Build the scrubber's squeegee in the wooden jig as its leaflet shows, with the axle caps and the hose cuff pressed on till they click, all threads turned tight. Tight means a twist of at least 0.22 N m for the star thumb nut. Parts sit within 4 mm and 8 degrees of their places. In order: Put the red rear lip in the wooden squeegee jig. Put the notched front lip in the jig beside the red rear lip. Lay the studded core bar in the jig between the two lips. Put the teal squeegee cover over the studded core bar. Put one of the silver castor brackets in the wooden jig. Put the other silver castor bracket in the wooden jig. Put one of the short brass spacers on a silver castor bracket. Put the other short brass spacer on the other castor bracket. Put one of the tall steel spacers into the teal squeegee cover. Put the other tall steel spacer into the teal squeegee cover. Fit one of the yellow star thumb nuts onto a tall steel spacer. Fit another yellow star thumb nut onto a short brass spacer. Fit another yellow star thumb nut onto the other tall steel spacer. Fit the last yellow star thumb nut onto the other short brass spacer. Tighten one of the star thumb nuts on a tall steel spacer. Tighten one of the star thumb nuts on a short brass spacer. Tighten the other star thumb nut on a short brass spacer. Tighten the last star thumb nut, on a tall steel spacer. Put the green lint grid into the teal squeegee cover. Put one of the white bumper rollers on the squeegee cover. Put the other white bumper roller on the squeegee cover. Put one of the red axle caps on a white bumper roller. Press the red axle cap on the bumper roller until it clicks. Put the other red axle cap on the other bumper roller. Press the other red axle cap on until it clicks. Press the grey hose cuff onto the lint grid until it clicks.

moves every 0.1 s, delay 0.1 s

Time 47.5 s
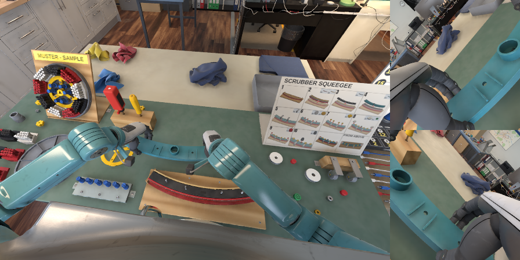C555 R512627315500600505492495600046t515517625i523577625m506577625e570607249 L454627323502600505466505406046t515486624i524425626m507425626e388589251

Rt502535490i499482496m500483495 Lt502466491i498517496m499516495 B497497500
Rt502530492i499484497m500486496 Lt501468492i499516496m499515495 B491487500
Rt501525494i499487498m500488497 Lt501471494i499514497m499514496 B483473500
Rt501521496i499489499m499490498 Lt501473494i499513497m499513496 B477462499
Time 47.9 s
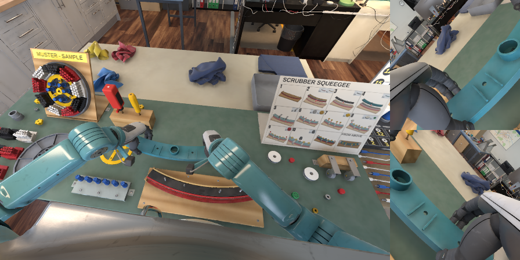C555 R513627314500600505492495600046t515516625i524577625m507577625e571607248 L454627323502600505466505406046t515486625i524425625m506425626e389589251

Rt500519496i499490498m500491498 Lt501475495i499512498m500512497 B473456499
Lt500477496i499511498m500511497 B472455500
Rt501524495i499487498m500489497 Lt500478496m500510497 B475461500
Rt502533492i499483497m499484496 B481471500
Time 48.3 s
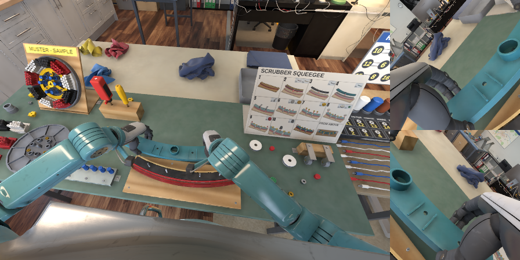C555 R512627315500600506492494600047t515516624i524577625m507578625e570607249 L453627323502600505466505406046t515486625i524424626m507425626e387589252

Rt503541486i498478495m499480493 Lt500477496m499511497 B490484500
Rt503542486 Lt501473494i498513497m499513496
Rt503540487m499480494 Lt501470493i498515497m499514496
Rt503539487i498479495m499481494 Lt501469492m499515495
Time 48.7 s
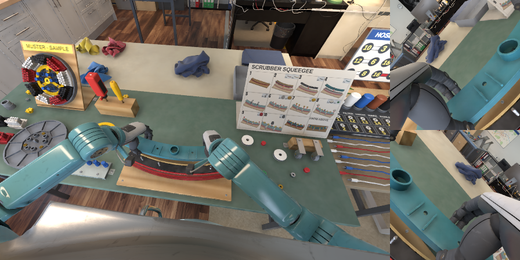C555 R512627315500600505492495600046t515517624i524577625m507577625e571607248 L454627323502600505466505406046t515486624i524424625m506425626e388589251

Rt502536489i498481496m499483495 Lt502467492i499516497
Rt502531492i499484497m499485496 Lt502468492
Rt501527494i499486498m499487497 Lt502469493
Rt501524495i499487498m500489497 Lt501471493i498515497m500514496
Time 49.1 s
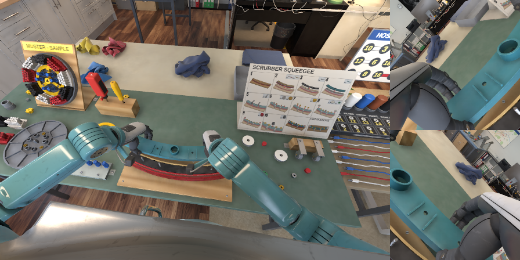C555 R512627315500600505492495600046t515516625i524577625m506577625e570607249 L454627323502600505466505406046t515486624i524424626m506425625e388589251

Rt501522495i499488498m500490497 Lt501473494i498514497m500513496
Rt501521496i499489498 Lt501474495i499513498
Rt501524495i499487498m499488497 Lt501475495i499512498m499512497
R500501499t502533491i498483496m499484495 L500501499t501476495
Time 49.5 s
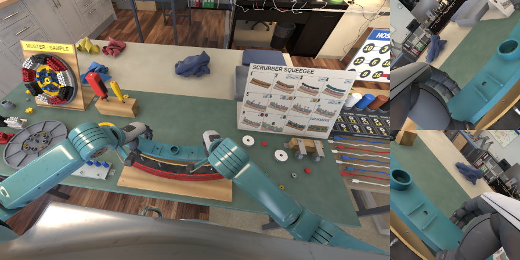C555 R512627315500600505492495600047t515516625i524577625m506577625e570607249 L453627323502600505466505406046t515486624i524424626m506425626e388589252

R499509492t502537489i498481496m499482495 L499509492m499511497
R499518485t502538488i498480496 L499518484t501477496
R499522481t503539488 L499521481t501474495i499513498m500513496
R499520483t503538489 L499519483t501472494i499514497
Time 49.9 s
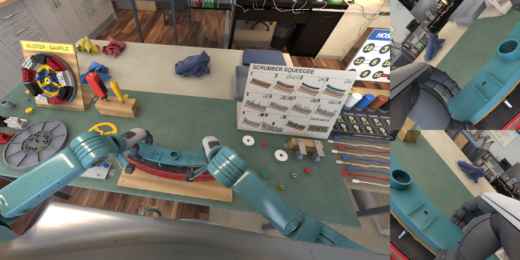C555 R512633310500600505492495600046t515516624i524577625m506577625e572609243 L453633318502600505465505406046t515486624i524424626m506424626e387590246

R500512490t502535490i498481496m500483495 L499512490m500514496
Rt502532492i499484497m500485496
Rt501528493i499486497m500487496
Rt501525494i499487498m499488497 Lm499513496
R500499500t501523495i499488498m499490497
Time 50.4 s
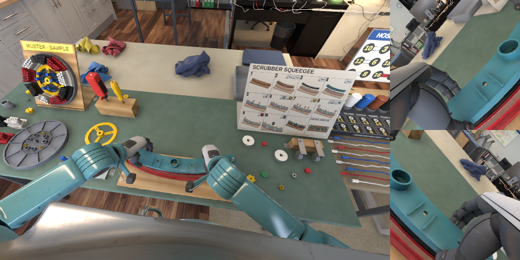C555 R512636307500600505492495600046t515516624i524577625m507577625e573609240 L453636315502600505466505406046t515486624i525424626m507425626e387590243

R500500501499500501500 L500499500499500501500
R500501501t501527494i499486498m500488497 L500500501
R500502501t501530492i498484497m500486496 L500502501
R500504500t502533491i498483497m499484496 L500504500
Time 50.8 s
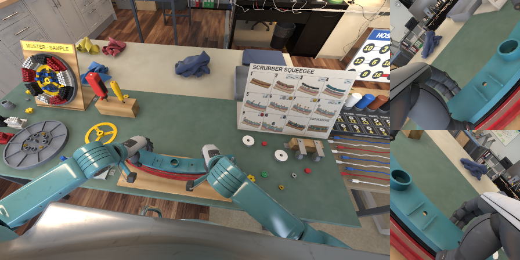C555 R512637307499600504492496600046t515516624i524577626m507577625e573609240 L453637315501600504466504406046t515486624i525424626m506425626e388590243

R500506499t502534490i498482496 L500506500
R500507499t502535490m499483495 L500508500
R500508500 L500509500
R500509500t502534491m500484496 L500508500
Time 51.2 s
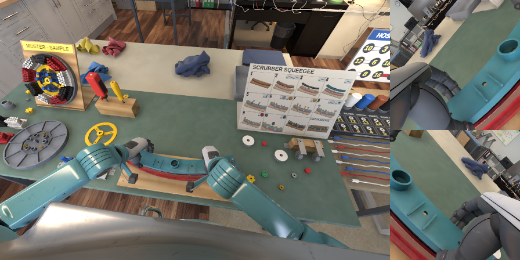C555 R512640307499600504492496600046t515516624i524577625m506577625e573609239 L453640316501600504466504406046t515486624i525425626m506425626e389591243

Rt502532492i499484497m500485496 L500505500
R500502500t502530492i499485497m499486496
Rt501528493i499486497m499487496
Rt501527494i499487498m499488497
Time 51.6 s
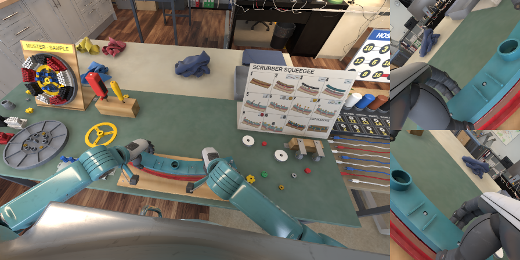C555 R512642307499600504492495600046t515516624i524577625m506577625e573609239 L453642316501600504466504406046t515486624i525425626m506425626e389592242

Rt501526494
hold
L500499500
R500499501
Rt501528493i499485497m500487496
hold
R500499500
L500499500
R500502499t502530493 L500502500500501500500
R500508499 L500509500
R500513499 L500513500500501499500
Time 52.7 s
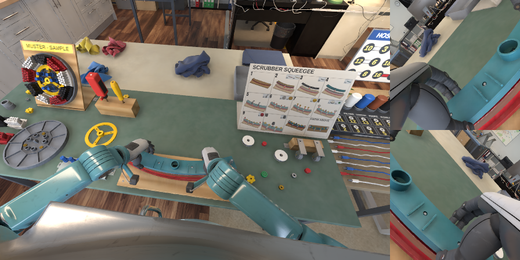C555 R512643307499600505492495600046t515516624i524577625m507577625e573609238 L453642316501600504465504406046t515486624i525425626m506425626e389592242

R500513499 L500514500
R500510499500500499500t500515498i499493499m500493499 L500510499t501486498i499507499m500507498
Rt499500500i500499500m500500501 L501505499t500499500i500500501m500501500
R500501500500500500500t500499500i500501500m500501500 L500501500t500501500i500499500m500499500
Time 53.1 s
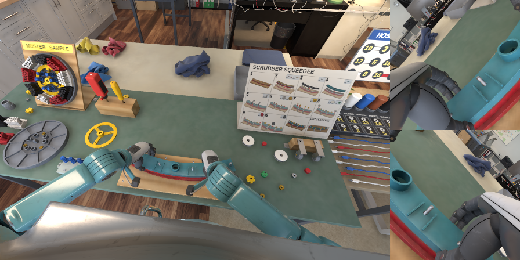C555 R512648307500600504492496600047t515515625i524577625m507577625e573610237 L453647316502600504465504406047t515486624i524424626m507424626e390593241

Rt500499500i500502500m500502500 Lt500501500i500498500m500498500
Rt500499500i500502500m500502499 Lt500501500i500498499m500498500
Rt500498500i500503500m500503500 Lt500502500i500497500m500497500
Rt500492500i500507500m500507500 Lt500507500i500492500m500492500
Rt500494500i500505500m500505500 Lt500505500
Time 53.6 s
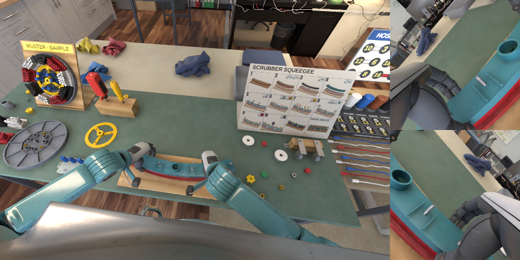C555 R512648307499600504492496600054t515512625i524581625m507581625e573610237 L453647316502600504465504407054t515490625i524420626m507421626e390593241

Rt500497500 Lt500501500
Rt500501500
Li499500500
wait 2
R502487500e503498505 L499486500
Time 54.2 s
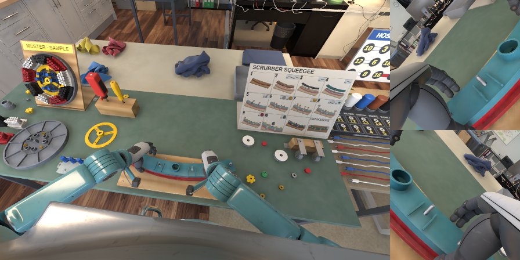C555 R512648307500600504492496600062t515508625i524585625m507585625e573610237 L453648316502600504465504407063t515492625i524414626m507415626e390593241

R506475501e507497508 L496472499
R520478504500495500500 L483467498498498501500
R535487507500488500500 L469469497497497501500
R543493509500478500500 L468475497497497501500
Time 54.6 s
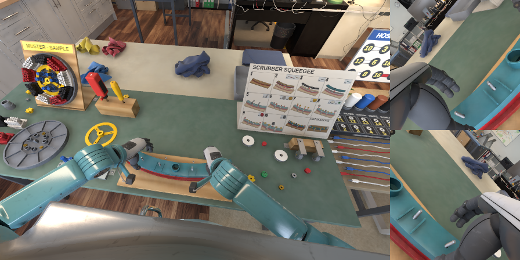C555 R518640308499600505487495599062t515508625i524585625m507585625e582607240 L448637315501600503467503406062t515492625i523415626m507415626e382584243

R545496509500469500500 L475482498498498501500
R547498510500466500500 L486491499
R550498510499467500500 L495497500
R552499510499469501500
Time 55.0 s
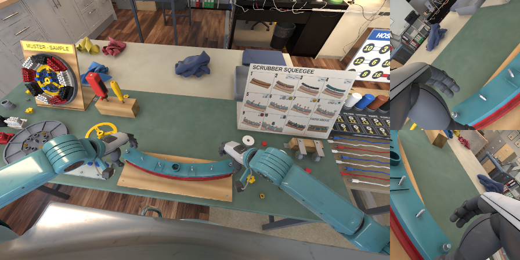C555 R537638312498600504446496584062t515508625i524585625m507585625e609591243 L439630314500600500469501405062t515492625i523415626m507415626e376576242

R552499511500471501500
R553499512500472501500
R553499512500472500500
R552499512500472500500
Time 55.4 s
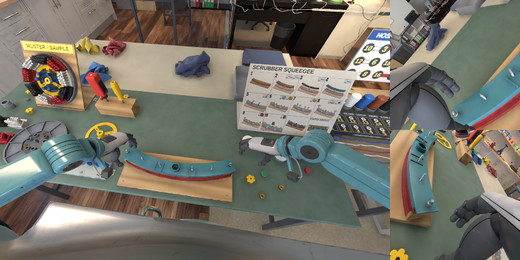C555 R559638317497600503416496554062t515508625i524585625m507585625e621574247 L439630314500600500469500405062t515492625i523415626m507415626e376576243

R549499510500472501500
R541499509500476501500
R530500506500481501500
R517500503500489500500
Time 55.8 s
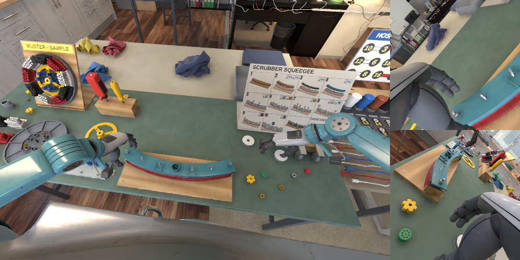C555 R578637321495600502402494520062t515508625i524585625m507585625e620573253 L439630314500600500469500405062t515492625i523415626m507415626e376576243

hold
hold
hold
hold
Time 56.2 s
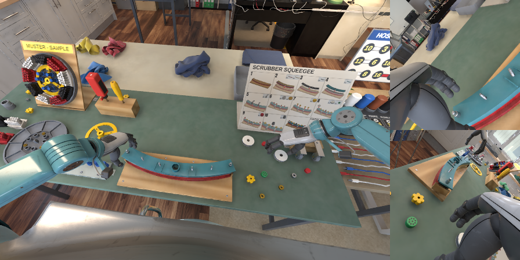C555 R581637321495600501401494514062t515508625i524585625m507585625e619573254 L439630314500600500469500405062t515492625i523415626m507415626e377576243

B500499500
B503492500
B508478501
B513463501
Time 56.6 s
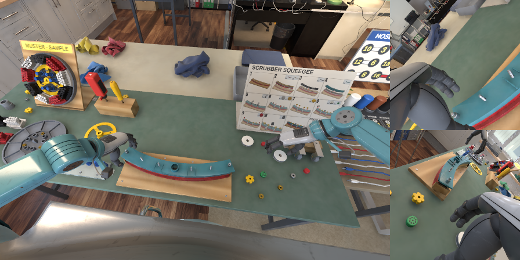C555 R582637321495600501401495514062t515508625i524585625m507585625e621573254 L440630315501600501469501405062t515492625i523415626m507415626e378576243

B516453501
B517450501
B516453501
B513463501
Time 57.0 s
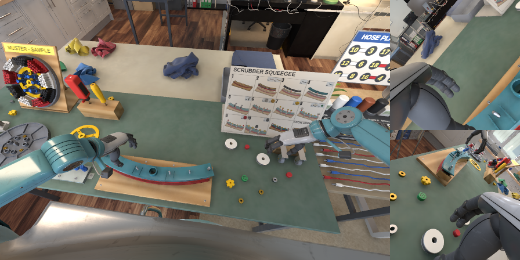C555 R581638321495600501401495514062t515508625i524585625m507585625e619573254 L439630314500600500469500405062t515492625i523415626m507415626e376576242

B508476501
R498499500
hold
hold
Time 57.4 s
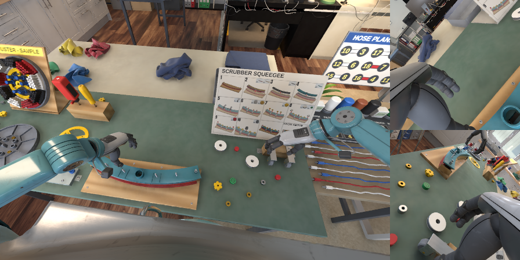C555 R581638321495600501401495514062t515508625i524585625m507585625e619573254 L439630314500600500469500405062t515492625i523415626m507415626e376576243

hold
hold
hold
hold
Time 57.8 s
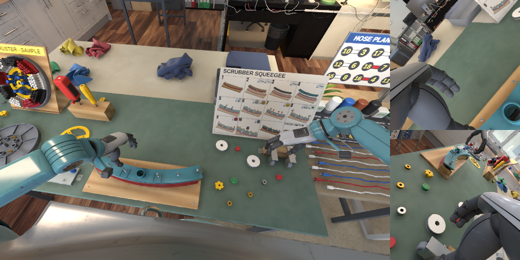C555 R581638321495600501401495514062t515508625i524585625m507585625e619573254 L439630314500600500469500405062t515492625i523415626m507415626e376576242

hold
L500500500
hold
Rt500499500m500499500
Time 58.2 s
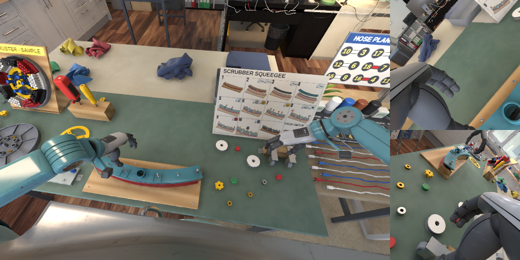C555 R581638321495600501401495514062t515508625i524585625m507585625e619573254 L439630314500600500469500405062t515492625i523415626m507415626e376576242

R500500500t500505500i499494500m500494500
R502500500t500511500i499488500m500488500
Rt500511500i500489500m500489500
Rt500509500i500495500m500495500
